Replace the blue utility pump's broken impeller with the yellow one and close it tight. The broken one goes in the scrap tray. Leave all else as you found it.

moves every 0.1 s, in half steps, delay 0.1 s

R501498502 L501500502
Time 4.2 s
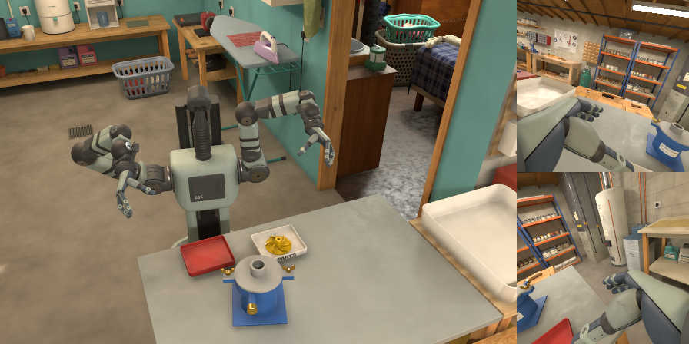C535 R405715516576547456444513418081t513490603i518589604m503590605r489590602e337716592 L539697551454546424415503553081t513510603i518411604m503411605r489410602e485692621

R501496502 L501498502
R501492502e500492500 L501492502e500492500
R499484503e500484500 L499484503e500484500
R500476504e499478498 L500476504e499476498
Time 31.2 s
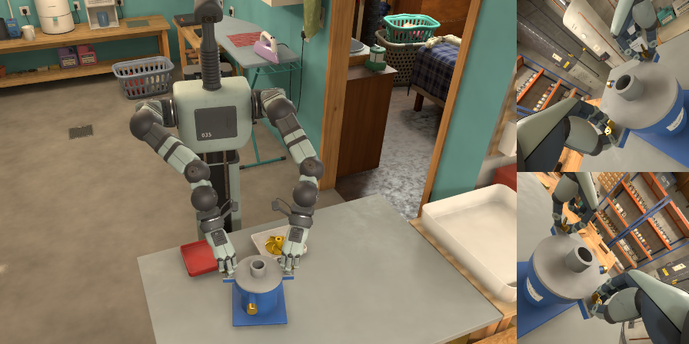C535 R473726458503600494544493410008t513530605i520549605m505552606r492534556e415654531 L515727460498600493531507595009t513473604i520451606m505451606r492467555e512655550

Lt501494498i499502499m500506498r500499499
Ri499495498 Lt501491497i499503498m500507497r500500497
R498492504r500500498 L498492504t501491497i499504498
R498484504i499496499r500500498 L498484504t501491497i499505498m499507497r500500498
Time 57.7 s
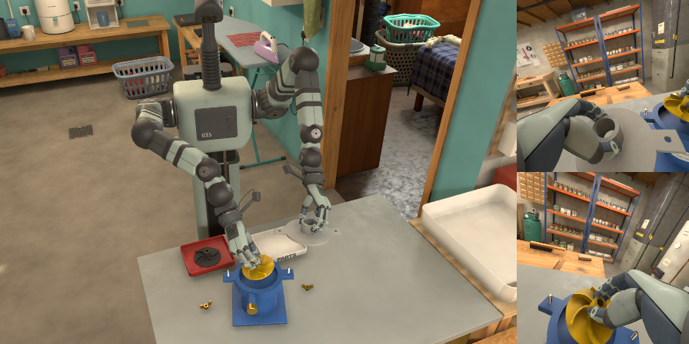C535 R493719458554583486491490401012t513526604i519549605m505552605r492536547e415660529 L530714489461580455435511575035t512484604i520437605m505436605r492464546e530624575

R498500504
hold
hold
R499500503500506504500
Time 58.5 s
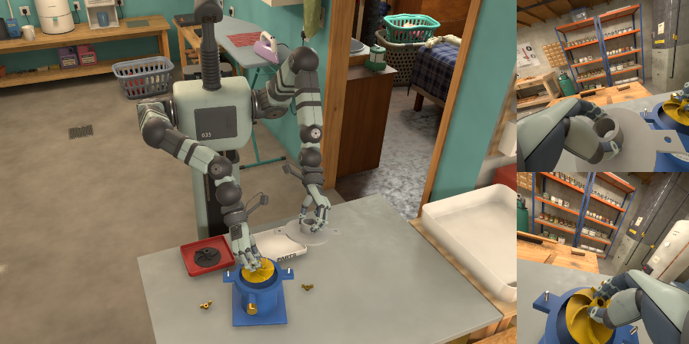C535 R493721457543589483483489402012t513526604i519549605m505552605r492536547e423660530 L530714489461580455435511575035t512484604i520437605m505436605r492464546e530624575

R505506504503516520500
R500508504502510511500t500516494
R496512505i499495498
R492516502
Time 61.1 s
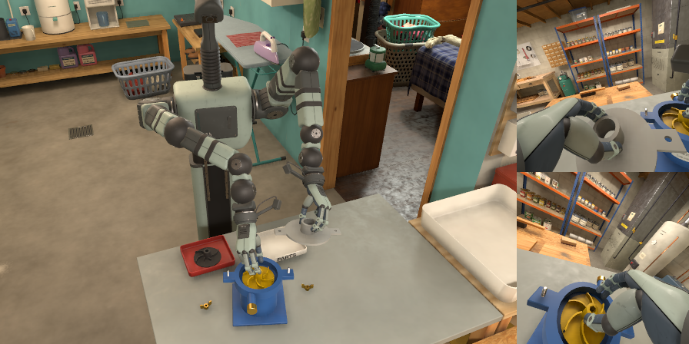C535 R493721457529594482475489404035t512516604i520563605m505563605r492534553e437663535 L530714489461580455435511575036t513485604i520437605m505436605r492464546e530624575

R423476498500480512500r500500502e417468476 L481496488502500499500
R404488496499476514500 L466496476503500498500
R395496497501474516500 L449496463505502497500
R398498499501472516500 L439494455505502497500
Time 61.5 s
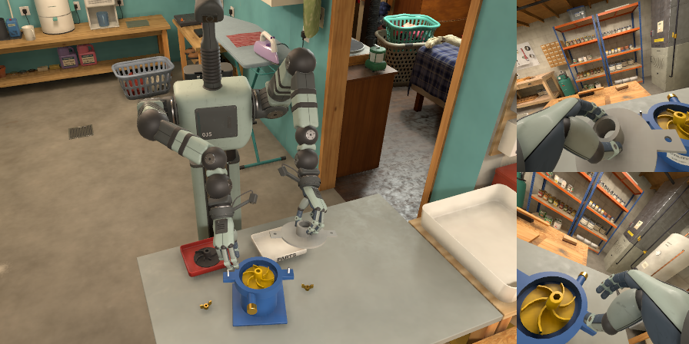C535 R476717457523596486491487401034t513516604i520563605m505563605r492534555e420654531 L526714485462581456435510576036t513485604i520437605m505436605r492464546e527625573

R411508501501472516500 L436494450505502497500
R427524500502474518500 L436496450507502496500
R457552498503474517500 L438496449507502496500
R483578499502474515500 L437494447505502497500
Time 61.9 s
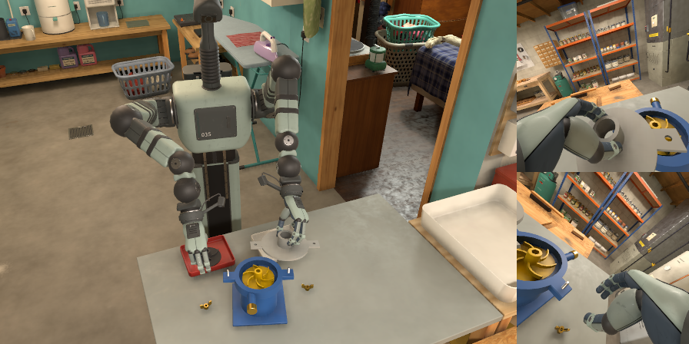C535 R457721457513599491513489402034t513516604i520563605m505563605r492534555e402651531 L511714473463585461437508577036t513485604i520437605m505436605r492464546e516628567

R497592499499474514500 L437496447505502497500
R503592501499478514500 L441496450507502496500
R503580501501486509500e519556486 L450500460505502497500
R502564503500492504500e512552488 L462506472505502497500
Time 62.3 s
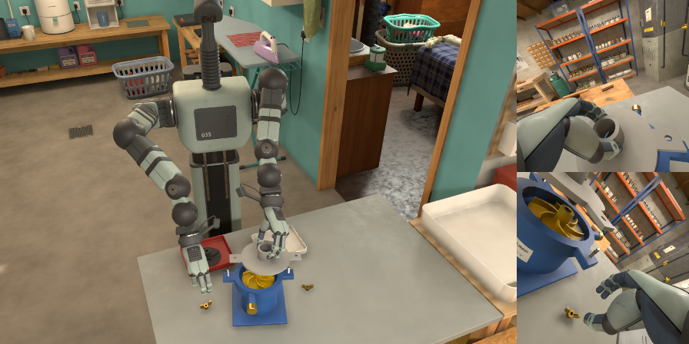C535 R456742456503600493531493405034t513516604i520563605m505563605r492534555e403659528 L498714462465587466439506579036t513485605i520437605m505436605r492464546e506635560

R500544504 L478508488
R500524504 L492506498502500499500
R500510504
hold
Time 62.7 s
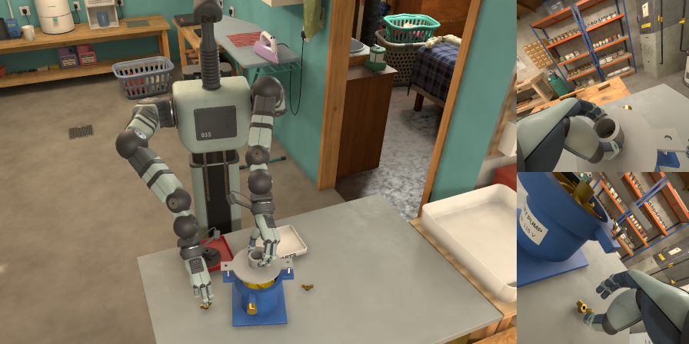C535 R456750456502600494534493406034t513516604i520563605m505563605r492534555e404667526 L494717459466589469439504579036t513485605i520437605m505436605r492464546e502640557

L502496503
hold
hold
hold
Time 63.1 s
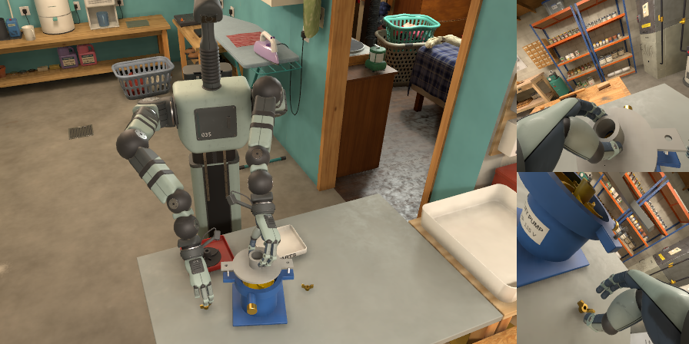C535 R456751456502600494534493406034t513516604i520563605m505563605r492534555e405667526 L494717459466589469439504579036t513485605i520437605m505436605r492464546e502640557

L502496503
R502496503 L503496505
hold
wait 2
L502500503501502497500t504469490m500515495
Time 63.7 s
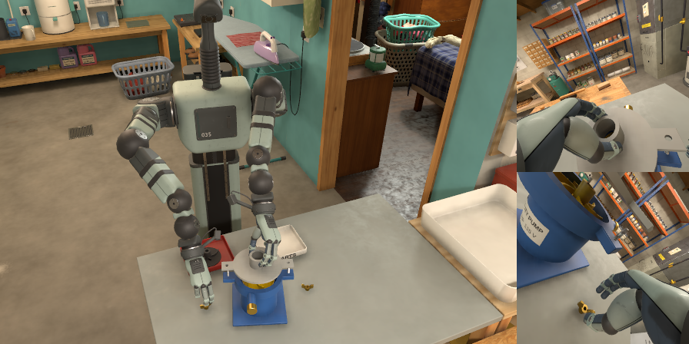C535 R457750456502600494534493406034t513516604i520563605m505563605r492534555e405667526 L494717459466589469439504579036t513485605i520437605m505436605r492464546e502640557

L504504502502504496500
L502508503503504498500
L502510503502504499500
L502514503
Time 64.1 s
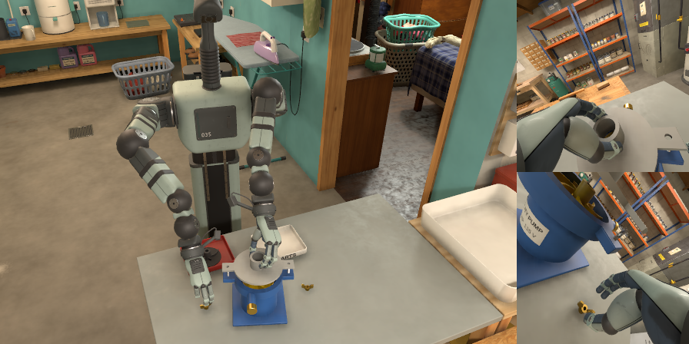C535 R456750456502600494534493406034t513516604i520563605m505563605r492534555e405667526 L494718459467590471441504580036t513485605i520437605m505436605r492464546e502641556

L502516503
L499518503
L499518503
L500514504
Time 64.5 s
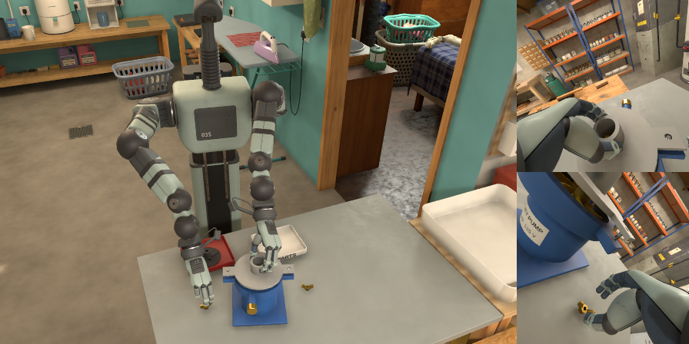C535 R457750456502600494534493406034t513516604i520563605m505563605r492534555e405667526 L494723459467590472442504581036t514485605i520437605m505436605r492464546e503643555

L500508504
L500502504
hold
Lt502469490i498515497
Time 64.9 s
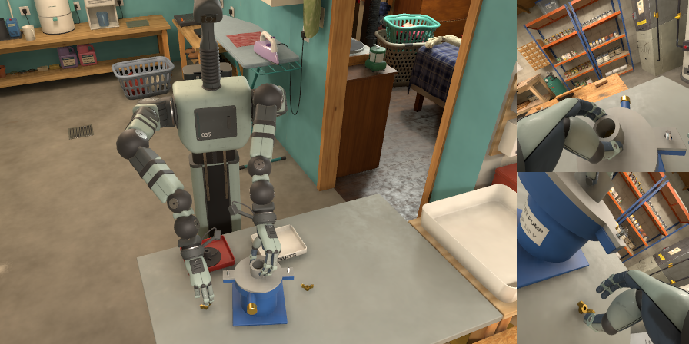C535 R456750456502600494534493406034t513516604i520563605m505563605r492534555e405667526 L494725459467590471442504581036t514485605i520437605m505436605r492464546e503645554

hold
L500500504t501476494i499511498m500512497
Lt500492499i500504499m500504499
L500498504t500501500i500500499m500499500
L499496503i500499500
hold
Lt501500500i500499500m500499500
Lt500502500i500497500m500497500
L502490503t500507500i500493500m500493500r500501503
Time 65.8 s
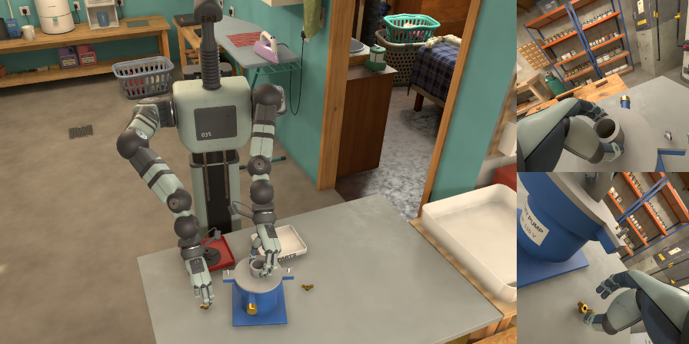C535 R456750456502600494534493406034t513516604i520563605m505563605r492534555e405667526 L494725459467590472442504581040t513487605i520435605m505434606r492464546e503645554

L502480503t499509499i500491500m500491499r500502505
L505466504t499506500i500494500m500495500r500502506
L512456509501504497500t499502500i500498500m500499500r500501505
L531464516500514493500i500501500r500501504
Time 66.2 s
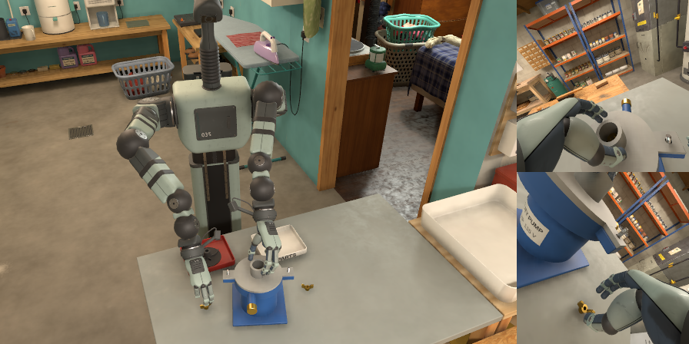C535 R456750456502600494534493406034t513516604i520563605m505563605r492534555e405667526 L495721459467590471442504581056t513495604i520427605m505426605r492466551e503643555

L551478522502520487500t500499500
L565492526502526485500r500500502e534488510
L572500529502530485500e539494506
L574502529502532485500
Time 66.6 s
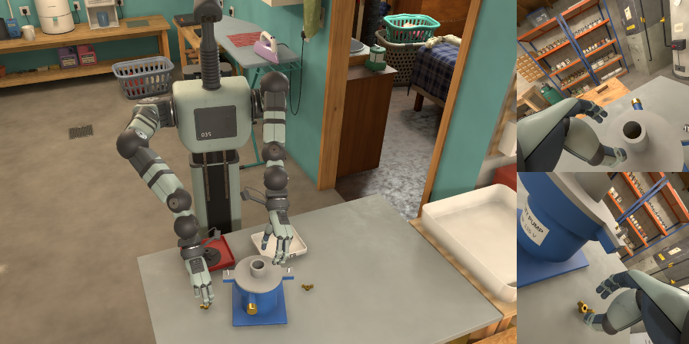C535 R456750457502600494534493406034t513516604i520563605m505563605r492534555e405667526 L505716463471593477454508589054t513494604i520427605m505427605r492466555e508637559

L573504530503532482500
L570508530503530482500
L564512528503530482500
L549530522503532482500
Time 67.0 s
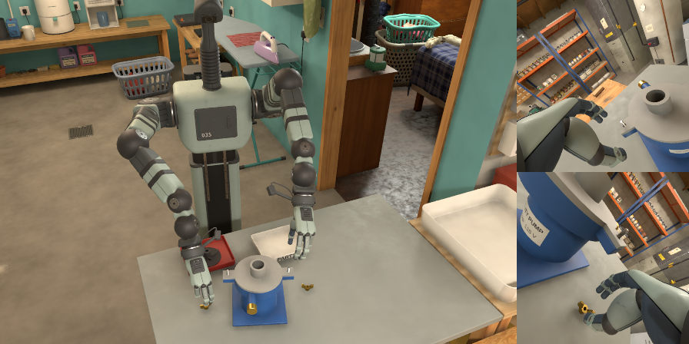C535 R457750457502600494534493406034t513516604i520563605m505563605r492534555e405667526 L521718469479596485478511597054t513494604i520427605m505427605r492466555e518636561

L533548515503532482500
L518564510502530485500
L508572505502530485500
L505576504501528483500
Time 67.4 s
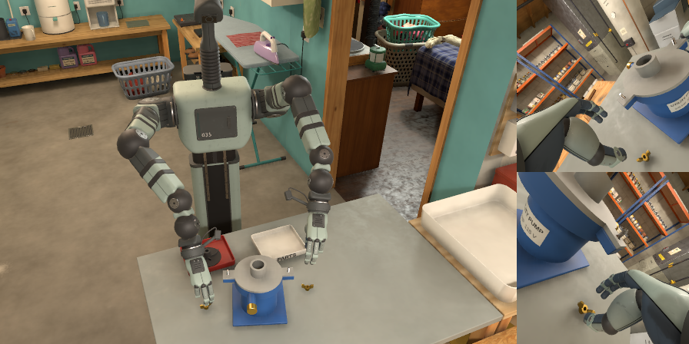C535 R457750457502600493534493406034t513516604i520563605m505563605r492534555e405667526 L529728472488599491503510599054t513494604i520427605m505427605r492466555e524642558

L503574505502526485500
R499498503 L500568504501518490500
L500560504500510496500
L500542504
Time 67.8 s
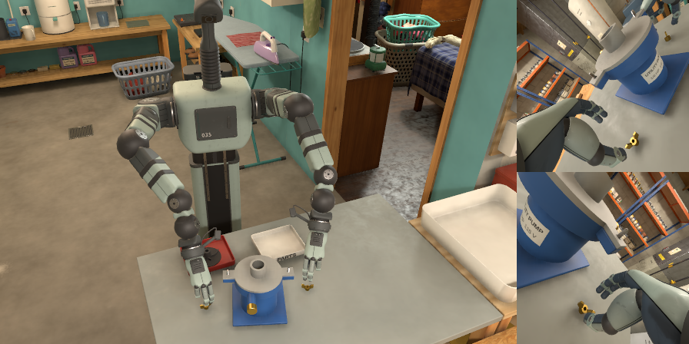C535 R457750456502600493534493406034t513516604i520563605m505563605r492534555e405667526 L531744472497600493523507597054t513494604i520427605m505427605r492466555e525654552

L499524503
L498510501
hold
L499498503
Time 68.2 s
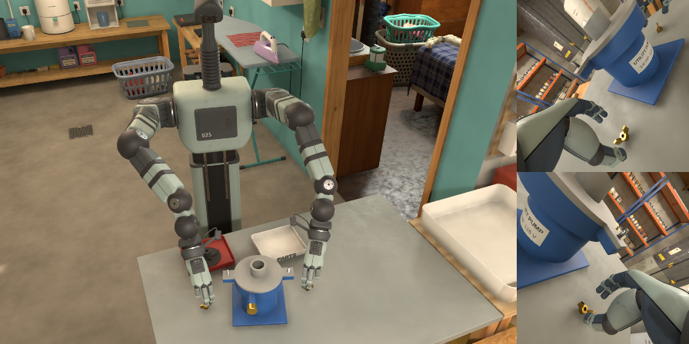C535 R457750456502600494534493406034t513516604i520563605m505563605r492534555e405667526 L531751473498600493524507597054t513494604i520427605m505427605r492466555e526659551

hold
R499500503 Lt500498500i500502500m500502500
R497508502 L499502503t500495500i500505500m500505500
R496516500 L498504504t500491500i500505500m500508500
R494524499 L498508504t500495500i500505500m500505500
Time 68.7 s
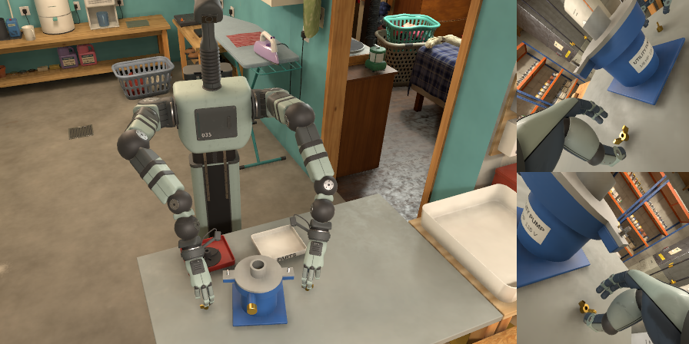C535 R456752456502600494534493406034t513516604i520563605m505563605r492534555e405668526 L531752473498600493524507597049t513492604i520430605m505430605r492466555e526659551

R496528500 L498512504t500496500i500505500m500505500
R498526501 L498514504t500496500i500505500m500504500
R499522503 L498512504i500504500
R499516503 L498512504t501489498i499505499m500506498r500500499
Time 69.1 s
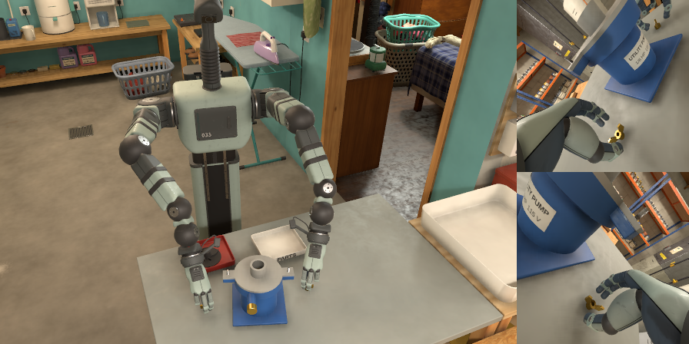C535 R456758456502600494534493406034t513516604i520563605m505563605r492534555e406672525 L531754473498600493524507597037t513486605i520436605m505437605r492466555e526661550

R499510503 L498512504t499500500i500501500m500501500r500501500
R499506503 L498514504t500501500r500501500
L498516504r500500501
L499516503
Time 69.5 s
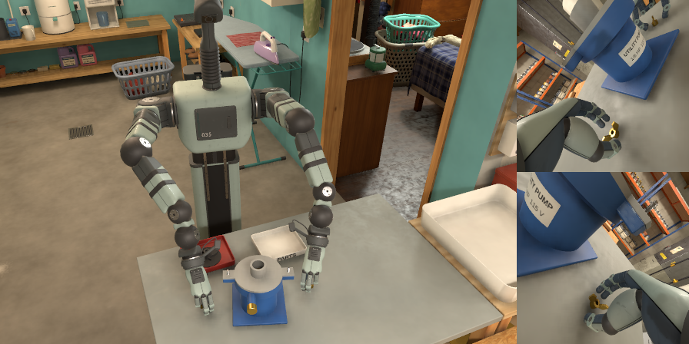C535 R456759456502600493534493406034t512516604i520563605m505563605r492534555e406674525 L530758473498600493524507597032t513483604i520438605m505439605r492467555e526663550

L499512503
L498504501
L498500501
Rt501500500
Lt500499500
Rt501501500i500499500m500499500 Lt500498500i500501500m500502500
Rt500504500i500496500m500495500 Lt500495500i500505500m500505500
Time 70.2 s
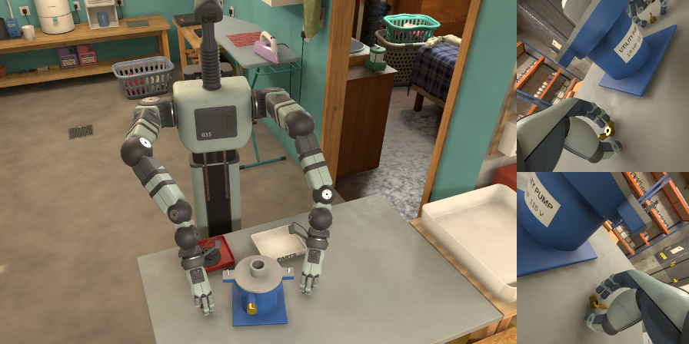C535 R456759456502600493534493406034t512516604i520562605m505563605r492534555e406674525 L530760473498600493524507597033t513484604i520438605m505438605r492466556e527665549

Lm500505500
Rt500504500i500496500m500495500 Lt500495500i500505500m500505500
Rt500505500i500496500m500495500 Lt500496500i500505500m500505500
Ri500496500m500495500 Lt500496500i500505500m500505500
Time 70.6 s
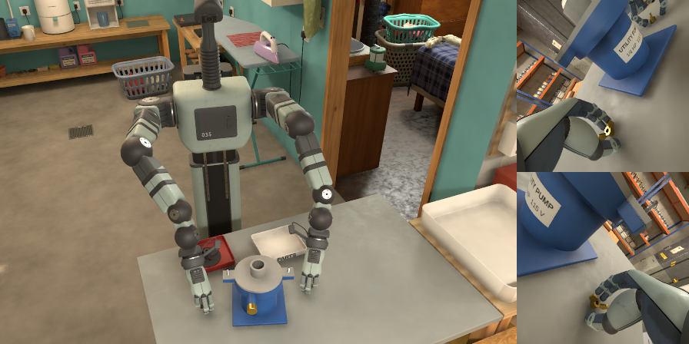C535 R456759456502600494534493406028t512517604i520558605m505558605r492534555e406674525 L530760474498600493524507597023t513480604i520443605m505444605r492466556e527665549

Rt500505500i500496500m500495500 Lt500496500i500505500m500505500
Rt500505500i500496500m500495500 Lt500496500i500505500m500505500
Rt500505500i500496500m500495500 Lt500496500i500505500m500505500
Rt500506500i500496500m500495500 Lt500495500i500505500m500506500
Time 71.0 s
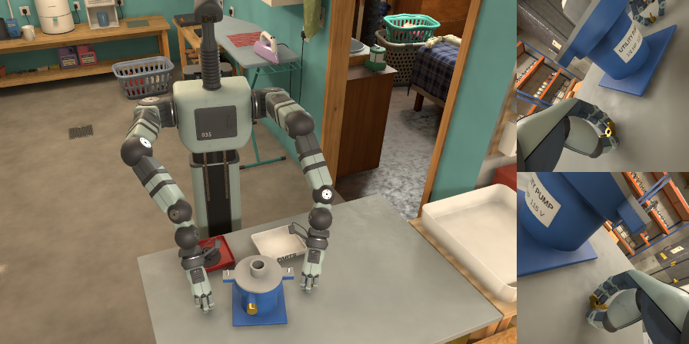C535 R456759456502600494534493406019t512520605i520553605m505552605r492534555e406674525 L530760474498600493524507597013t513476604i520449605m505450606r492466556e527665549

Rt500506500i500496500m500495500 Lt500495500i500505500m500506500
Rt501506500i500496500m500495500 Lt500499500i500505500m500501500
Rt501507500i500496500m500495500 Lt500498500i500503500m500502499
Rt500507499i500496500m500495500 Lt500492498i499503499m500504498r500500499
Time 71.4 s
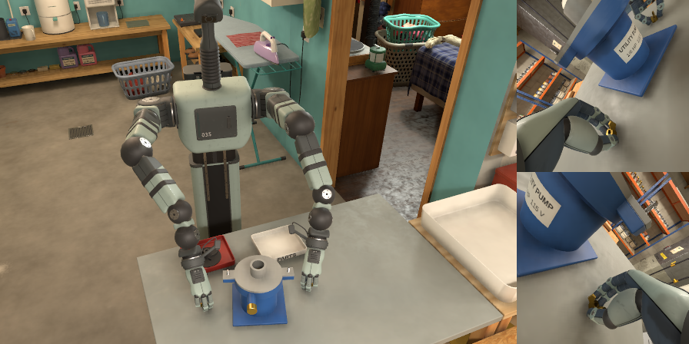C535 R456759456502600494534493406010t512524605i520549605m505546605r492534555e406674525 L530760474498600493524507597008t513474605i521454606m505453606r492466556e527665549

Rt500502499i500496500m500500499 Lt501486496i498504498m500507497r500500497
Rt500506499i499499500m500498499 Lt502483494i498506497m500508496
Rt501511497i499497499m499496498r500500499
Rt502517495i498495497m499493497r500500497 Lt502484495i498508497m499509496r500500498
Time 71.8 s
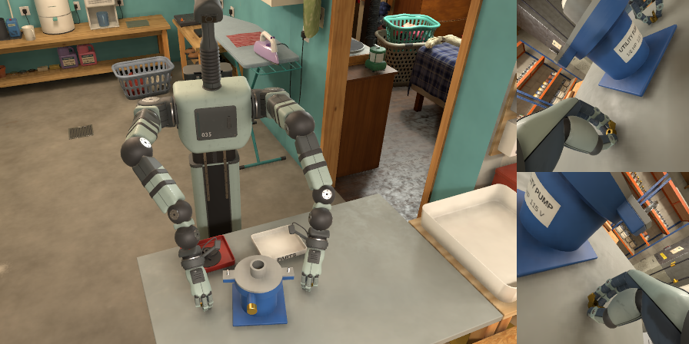C535 R456759456502600493534493406008t512525605i520547606m505545605r492534555e406674525 L530760474498600493524507597006t513472605i520454606m506454606r492466553e527665549

R498502504t502518494i499494497m499493496 Lt501485495r500500498
R498494504i498492497 L498490501r500500498
R498482501t502515495m500494497r500500498 L499480503
R498460501r500500498 L499462503r500500498
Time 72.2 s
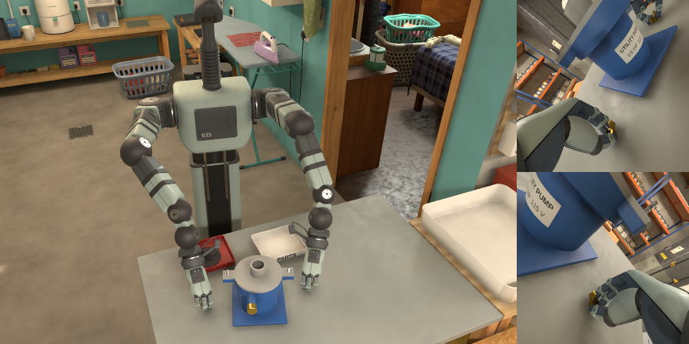C535 R456759456502600494534493406004t512529604i520548605m505543605r492534552e406673525 L530759473498600493524507597005t513472605i519453606m505455606r492466551e526665549

R499442506i498491496r500500498 L499448503
R501430506 L498436504
R505424504t501515495r500500498 L497430502r500499498
R508412502 L494420499
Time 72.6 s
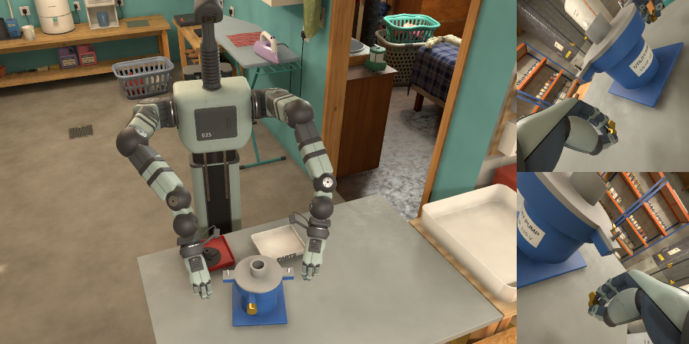C535 R456746456502600493534493406004t513528605i519548605m505543605r492534550e404666526 L530747473498600493524507597005t513472605i519453606m505455606r492466550e526657551

R514406503 L493414497502500499500
R518404506i499491497r500501498 L492408495
R522408505 L490408495r500499499
R535430507 L481424488
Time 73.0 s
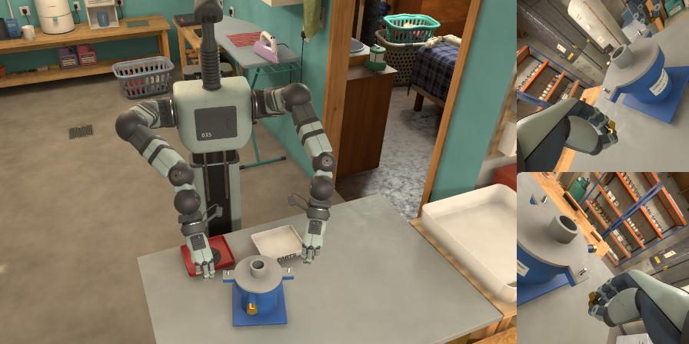C535 R460726456503600493534493406004t512528605i520548605m505543605r492534548e405654530 L529729472498600494524507597005t513472605i519453606m505455606r492465548e523645556

R547458508 L471444480
R553488505r500501500e547516499 L458470467
R547506504 L450492458
R528514504 L454506463
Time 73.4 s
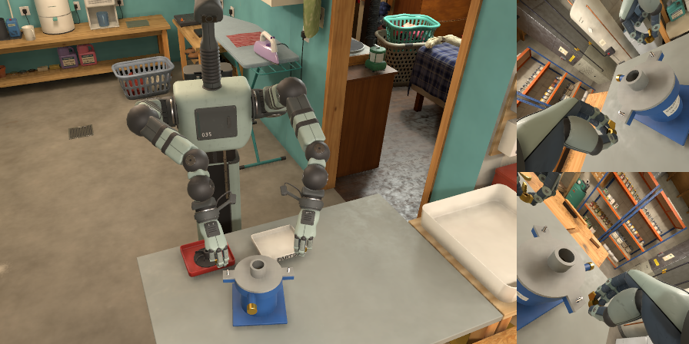C535 R470719457502600493534493406004t512528605i520547605m505543605r492535547e413651531 L522718466498600494524507597005t513472605i519453606m505455606r492464547e520642557

R514508503 L463510474
R503502505 L475508487
L486506497
L496502500
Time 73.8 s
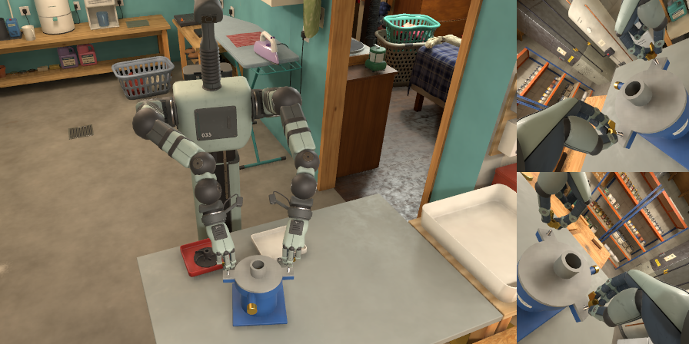C535 R473721457502600493534493406004t512528605i520547605m505543605r492535547e417653531 L515721460498600494524506597005t513472605i519453606m505455606r492464547e516647553

hold
hold
hold
hold
hold
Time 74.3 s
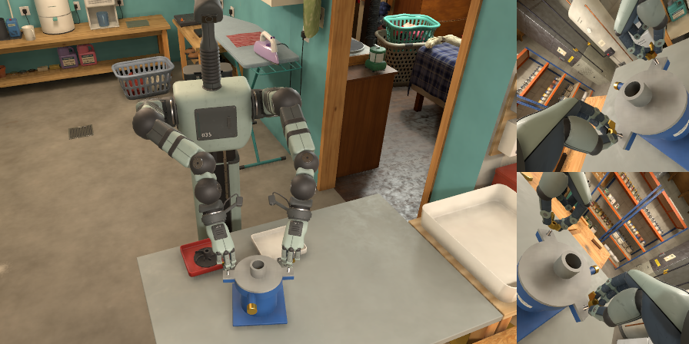C535 R473721457502600493534493406004t512528605i520547605m505543605r492535547e417653531 L515721460498600494524507597005t513472605i519453606m505455606r492464547e516648553

L498498504
hold
R498500504i498491496m500495498r500501499
Lt500485495i499508497
L498498504
hold
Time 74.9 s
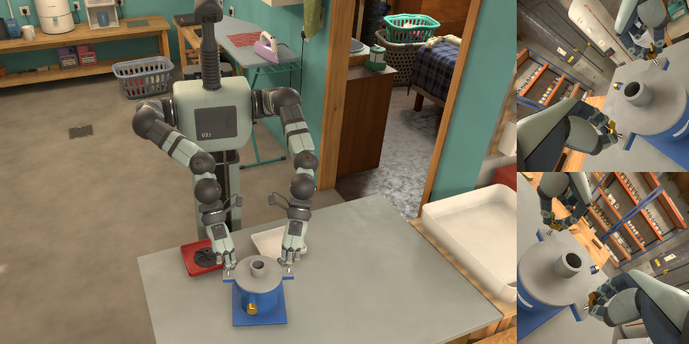C535 R473721457502600493534493406004t512528605i520547605m506543605r492536547e417653531 L515721460498600494524507597005t513472605i520454606m505455606r492464547e516648553

R498498501 L499500503
R497500499 L500502500497500499500
R497504499499500503500 L500506500
R497504499 L500508500
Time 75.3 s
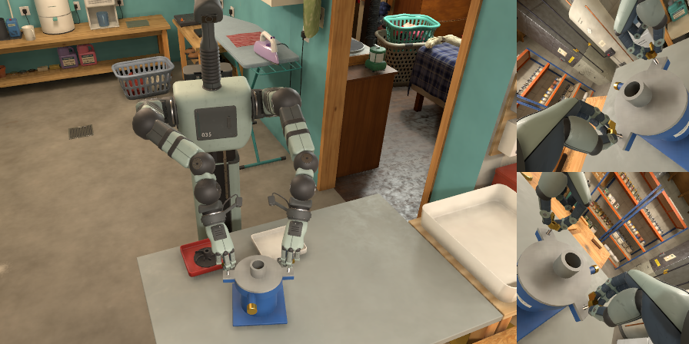C535 R473721457502600493534493406004t512528605i520547605m506543605r492536546e417653531 L515722460498600493524508597005t513472604i520454606m505455606r492464547e516648553

R498506501499500503500 L500510500
R498508501 L499514503
R499512503 L499514503
R499514503 L498512504
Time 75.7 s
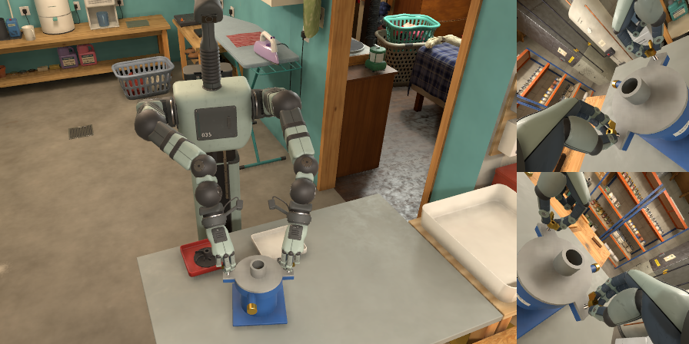C535 R473723456500600493534493406004t512528605i520547605m506543605r492536546e418655531 L515725459498600493524508597005t512472604i520454606m505455606r492464547e516650552

R498512504 L498508504
R498508504
R498504504
R499502503
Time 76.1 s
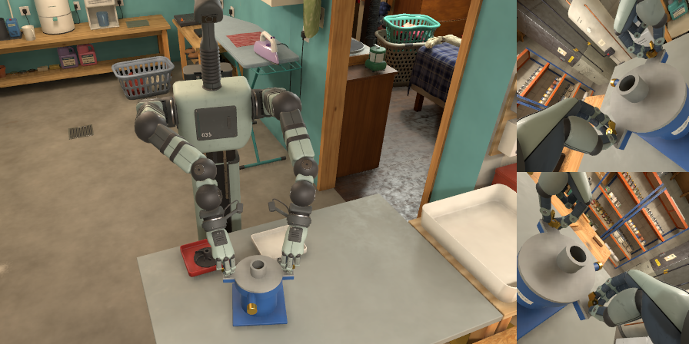C535 R472726456500600493534493406004t512528605i520547605m506543605r492536546e418656530 L515726459498600492524508597005t512472604i520454606m505455606r492464547e516651552

hold
Rt503515495
hold
Rt501508498i499495499m499497499 Lt501492498i499504499m500504498
R499498503t499500500i500499500m500499500 L498498504t500499500i500501500m500501500
Ri500501500m500501500 Lt500501500i500499500m500499500
Rt500499500
Ri500501500m500502500 Lt500501500i500499500m500499500
Rt500499500i500501500 Li500498500m500499500
R498494504t500496500i500505500m501506500 L498494504t500505499i500494499m500495499
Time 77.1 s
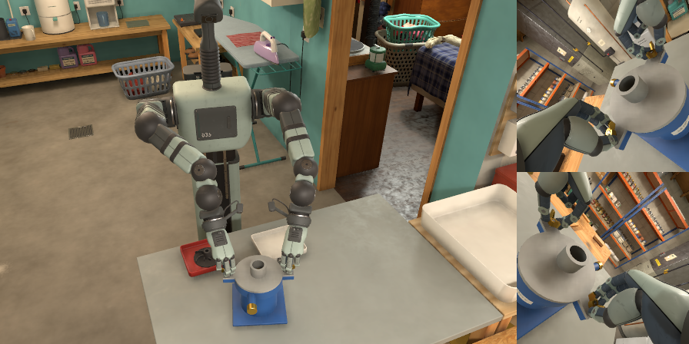C535 R472726456500600493534493406008t512526605i521549605m506544605r492536546e418656531 L515726459498600493524508597010t512474605i520452606m505452607r492464547e516651552

R498488504t501492499i500509499m500514499r500499504 L498488504t500507499i500490499m500488498r500501504
R499478506499500498500t501490500i500511500m500520499 L500478504498500501500t501510500i500488500m500484498
R496468509496500498500t501490500i500512501m499516500r500499504 L501468506497500502500t501510500i500488500r500501505
R491468520488500496500t500489500i499512501m499512501r500499505 L506468510489500502500t500511500i500489500m500490500r500501505
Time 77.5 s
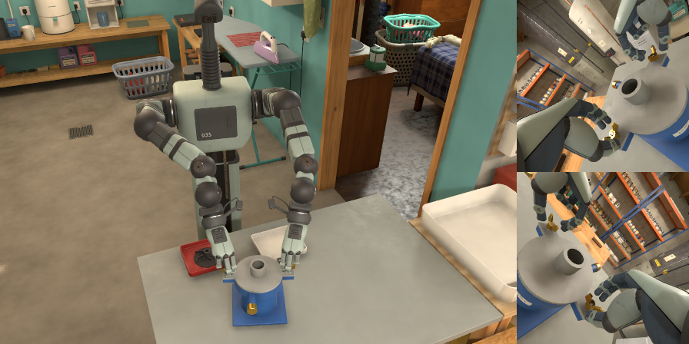C535 R472722456501600492534493406028t512518605i521558605m506560605r492535550e418654531 L515723460498600492524508597029t512482604i520442605m505440605r492465551e516649552

R486480534479498492500t500489500i499512500m499509501 L508480516479502504500t500511500i500489500m500491501
R481492545474498488500t500488499i500512499m500509500r500499504 L511492521474502507500t500512500i500489500m500490501
R479500550471498487500t500491500m500508500 L514500522469502507500t500509500i500491500m500491500r500500501
R482504544474498488500t500496500 L514504519472500508500t500505500m500495500
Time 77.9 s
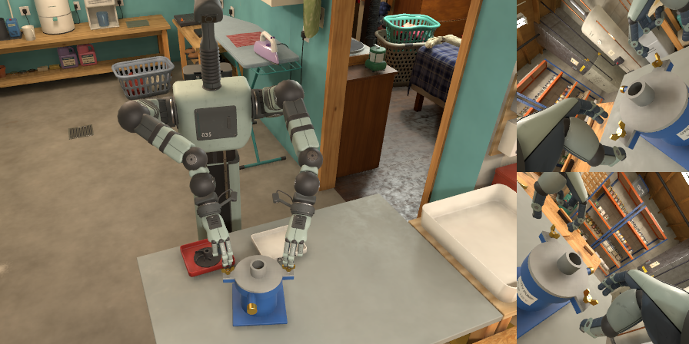C535 R470719464508597476533475409054t512505604i520573605m505572605r492534555e407648532 L517720462494597476524525594054t512495604i520428605m505428605r492466555e518643556

R489504532481498493500 L511504514480500505500t500501500
R494502520490498495500 L505502509489500502500t500499500
L500500504
R498500504500500500500 L499498503
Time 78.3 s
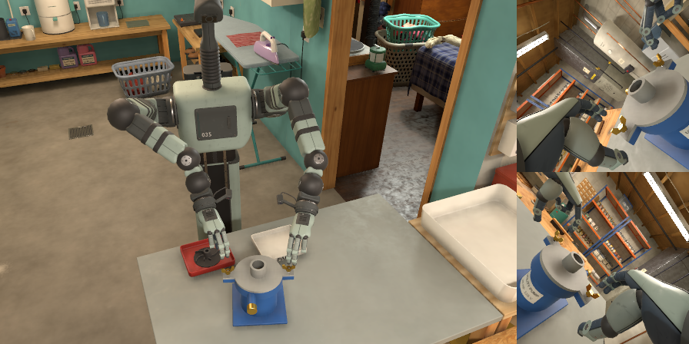C535 R468720469514593465533462413060t512503605i520576605m505576605r492534555e400647533 L519720464491593464523537590060t512497604i520425605m506425605r492466555e521642557

hold
hold
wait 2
R500498500 L498500501
hold
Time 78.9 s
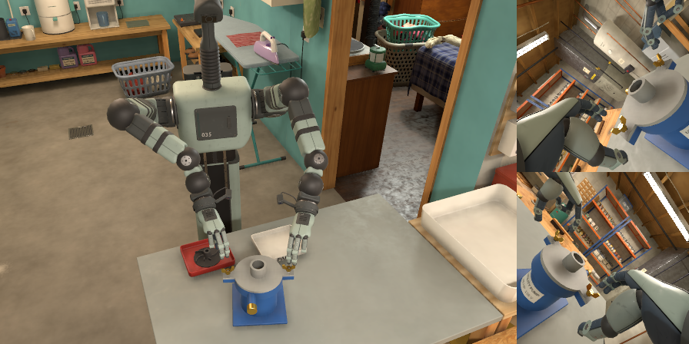C535 R468720469513593465533463413060t512503605i520576605m505576605r492534555e400647533 L519720464491593464523537590060t512497604i520425605m506424605r492466555e521642557

hold
hold
Lm498512500
Lm497513502
Lm498520495
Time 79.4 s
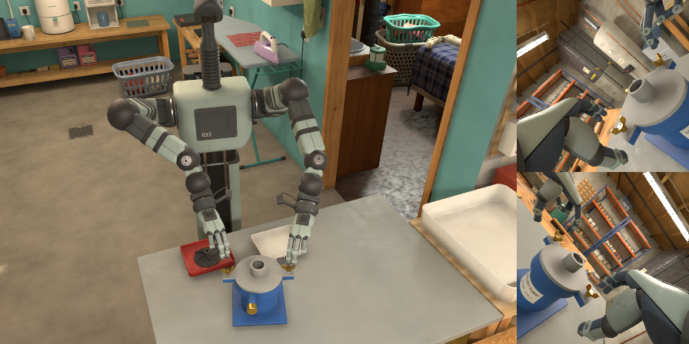C535 R468720469513593465533463413060t512503605i520576605m505576605r492534555e400647533 L519721464491593464523537590059t512497604i520425605m505426605r492466555e521642557

Lm500519493
Lm501519492
Lm501517490
Lm501515489
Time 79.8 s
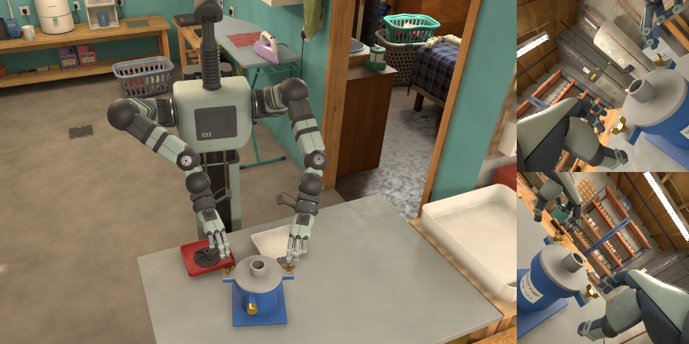C535 R468720469513593465533463413060t512503605i520576605m505576605r492534555e400647533 L519721464491593464523537590047t512497604i520425605m504450600r492466555e521642557

Lm500514488
Lm500512486
Lm500511486
Lm500509485
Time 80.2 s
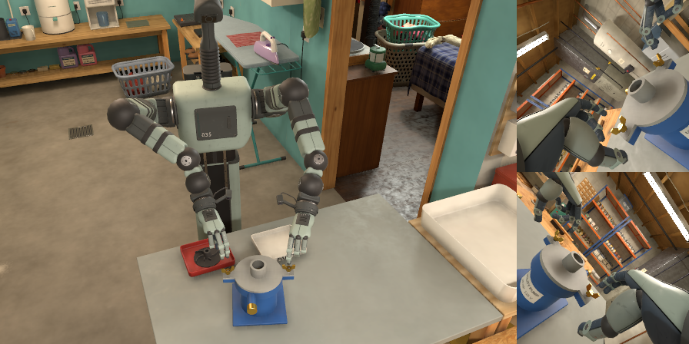C535 R468720469513593465533463413060t512503605i520576605m505576605r492534555e400647533 L519720464491593464523537590038t512497604i520425605m504469586r492466555e521642557

Lm500505488
Rm498494500 Lm500501491
Rm498485500 Lm500499493
Rm498486501 Lm500498494
